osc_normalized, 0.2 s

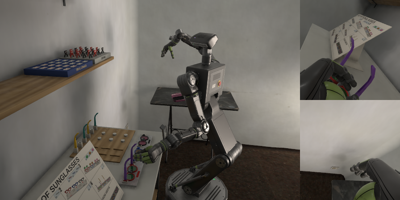R 480 -178 453, 0 0 -100, 100 0 0, 96, tips 15 -12 123, 21 106 124, 4 106 125, -13 107 122, -28 104 102. L 27 706 79, 76 56 -32, 57 -82 -7, 13, tips 15 -33 125, 23 -61 125, 7 -61 126, -10 -40 66, -22 -40 59. Base. Camera -700 1477 782, 60 -72 -34, -77 -64 1

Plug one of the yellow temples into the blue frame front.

[0.000, 0.000, 0.000, 0.000, 0.000, 0.000, -1.00, 0.000, 0.000, 0.000, 0.000, 0.000, 0.000, 0.000, 0.000, 0.000, 0.000, 0.000, 0.000, 0.000, 0.000, 0.000, 0.000, 0.000, 0.000, 0.000, 0.000, 0.000, 0.73, 0.000, 0.000, 0.000, 0.000, 0.000, 0.000, 0.000, 0.000, 0.000, 0.000, 0.000, 0.000, 0.000, 0.000, 0.000, 0.000, 0.000, 0.000]
